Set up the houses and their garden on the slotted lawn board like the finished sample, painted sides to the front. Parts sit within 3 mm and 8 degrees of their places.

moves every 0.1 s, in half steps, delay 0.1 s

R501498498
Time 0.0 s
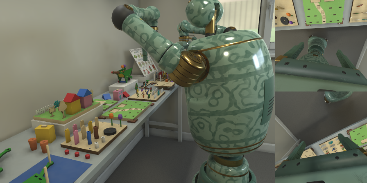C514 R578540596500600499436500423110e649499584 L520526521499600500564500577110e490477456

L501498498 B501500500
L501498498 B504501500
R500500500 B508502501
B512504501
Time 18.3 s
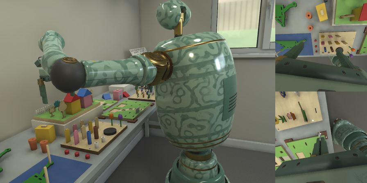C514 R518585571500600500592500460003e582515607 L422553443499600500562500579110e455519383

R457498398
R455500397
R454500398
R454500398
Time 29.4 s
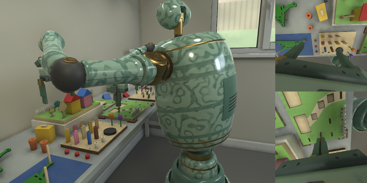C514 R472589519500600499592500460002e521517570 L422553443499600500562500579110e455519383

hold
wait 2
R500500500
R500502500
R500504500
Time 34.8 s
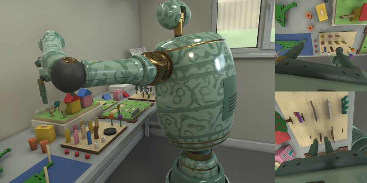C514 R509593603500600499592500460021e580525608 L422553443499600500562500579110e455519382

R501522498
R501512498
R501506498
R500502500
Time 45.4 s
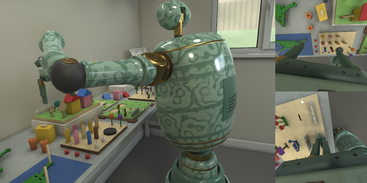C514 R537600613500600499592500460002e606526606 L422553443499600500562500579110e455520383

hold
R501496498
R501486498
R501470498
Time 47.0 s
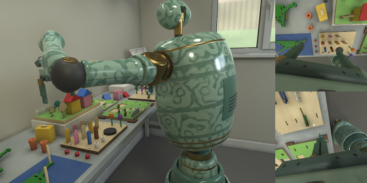C514 R520586575500600500592500460002e586518608 L422553443499600500562500579110e455519383

R454500398
R455498399
R457500401
R457500403
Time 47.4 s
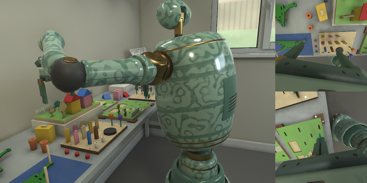C514 R511586553500600500592500460002e564515604 L422553443499600500562500579110e455519383

R464508418
R473516440
R484528465
R492534484
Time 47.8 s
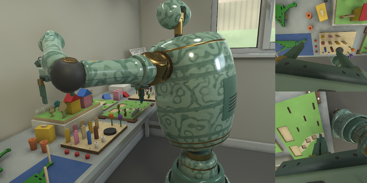C514 R504589537500600499592499461002e546515595 L422553443499600500562500579110e455519383

R498530496
R500522500
R500512500
R500506500
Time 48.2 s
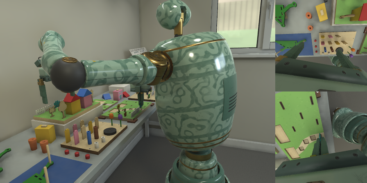C514 R503595536500600499592499460002e543519594 L422553443499600500562500579110e455519382

hold
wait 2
R500500500
R500504500
R500506500
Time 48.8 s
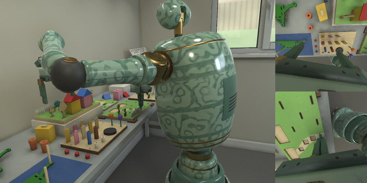C514 R503595536500600499592500460002e543520594 L422553443499600500562500579110e455519382

R500508500
R503508500
R503510500
R500510500
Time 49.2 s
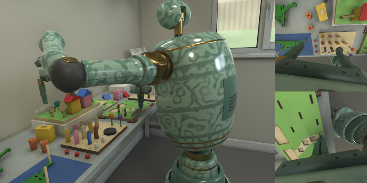C514 R503597536500600499592500460002e543521594 L422553443499600500562500579110e455519382

R500510500
hold
hold
R501502498500500500519
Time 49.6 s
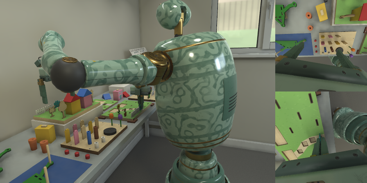C514 R503599536500600499592500460002e543522594 L422553443499600500562500579110e455519382

hold
hold
hold
R502498501
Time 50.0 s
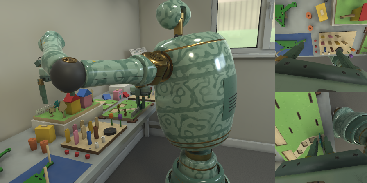C514 R503599536500600499592500460021e543523594 L422553443499600500562500579110e455519382

R502486501
R500470500
R502450501
R502438507
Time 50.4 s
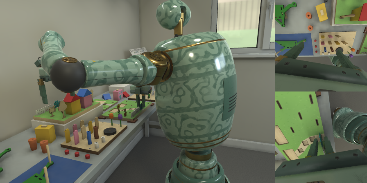C514 R503596536500600499592500461021e543520594 L422553443499600500562500579110e455519382

R506446522
R512466541
R520486567
R524498588
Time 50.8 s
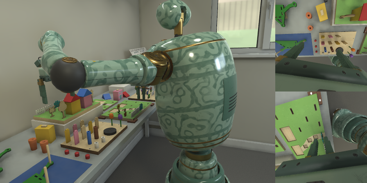C514 R504586539500600499592500461021e548513596 L422553443499600500562500579110e455519382

R526502602
R528502606
R530504607
R530504607
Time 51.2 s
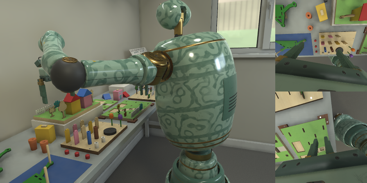C514 R509586562500600498592500460021e567516605 L422553443500600500562500579110e455519382

R527502608
R525502606
R525506596
R523510582
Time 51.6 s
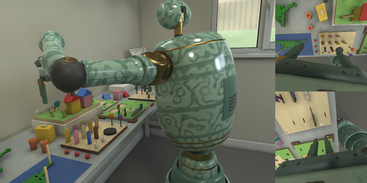C514 R515587585500600499592500461021e583519608 L422553443499600500562500579110e455519382

R516524559
R508538536
R504546515
R501542506
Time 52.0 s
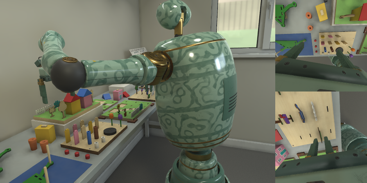C514 R519591598500600499592500461021e589523608 L422553443499600500562500579110e455519382

R500532500
R500522497
R500512497
R500506500
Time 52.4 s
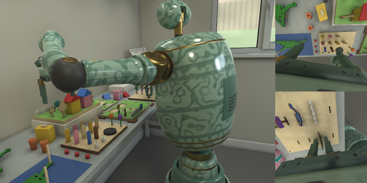C514 R519599599500600499592500460021e588527608 L422553443499600500562500579110e455519382

hold
hold
hold
R501498498500500500478
hold
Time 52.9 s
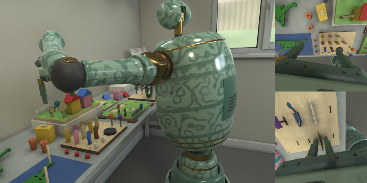C514 R519600599500600499592500460021e588527608 L422553443499600500562500579110e455519382

hold
hold
R500494500
R500482500
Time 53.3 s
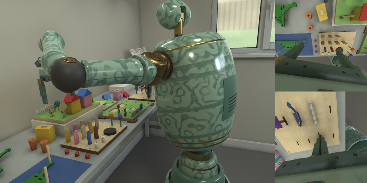C514 R519600599500600499592500460002e588527608 L422553443499600500562500579110e455519382

R501462498
R501444496
R497442488
R489456474
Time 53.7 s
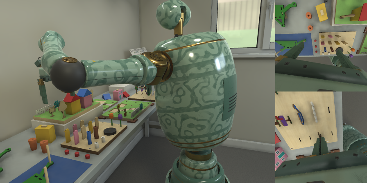C514 R519595599500600499592500461003e589524608 L422553443499600500562500579110e455519382

R480474453
R469488432
R462496414
R458500406e424486491
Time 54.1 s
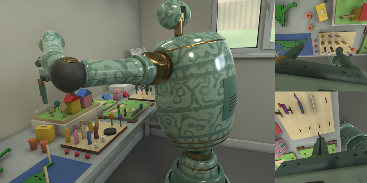C514 R514587589500600499592500461003e584520608 L422553443499600500562500579110e455519382

R458500406e422482487
R458500409
R466504422
R475516439
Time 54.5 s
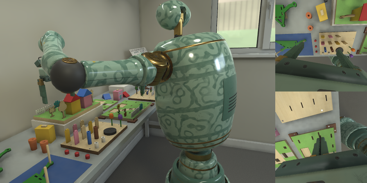C514 R505587569500600499592500460003e567517605 L422553443499600500562500579110e455519383

R484526461
R492532481
R498532493
R500524500
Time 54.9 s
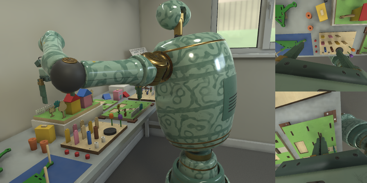C514 R501592560500600499592499460003e558520602 L422553443499600500562500579110e455519383

R500514500
R500508500
hold
hold
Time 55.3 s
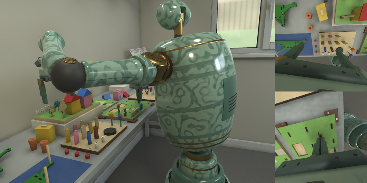C514 R501596560500600499592500460003e558522602 L422553443499600500562500579110e455519383

hold
R501500498
R501504498
R501506498
R502508501
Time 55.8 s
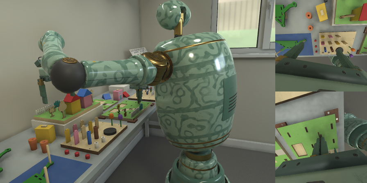C514 R501596560500600499592500461003e558523602 L422553443499600500562500579110e455519383

R502508501
R500508500
R500510500
R500510500
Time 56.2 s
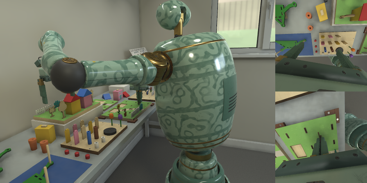C514 R501598560500600499592500460003e557524602 L422553443499600500562500579110e455519383

R501506498
hold
hold
R500500500
hold
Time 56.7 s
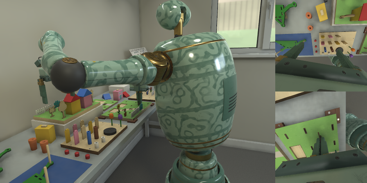C514 R501599560500600499592500460003e557525602 L422553443499600500562500579110e455519383

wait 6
R500500500500500500519
hold
hold
hold
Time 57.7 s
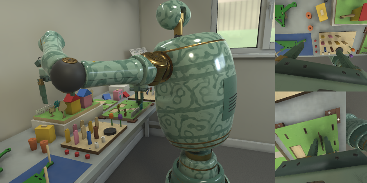C514 R501599560500600499592499460022e557525602 L422553443499600500562500579110e455519383

R501496498
R503486500
R503474500
R503454502
R506444509
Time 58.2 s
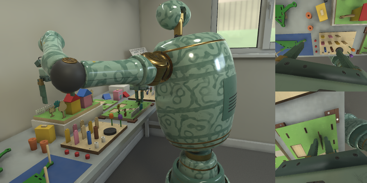C514 R501597560500600499592500460022e558523602 L422553443499600500562500579110e455519383

R512454524
R521472543
R530486567
R538496586
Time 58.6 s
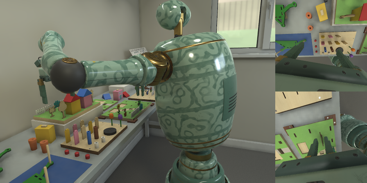C514 R504587565500600499592500460022e563517604 L422553443499600500562500579110e455519383

R545502593
R545502596
R544500598
R544500598
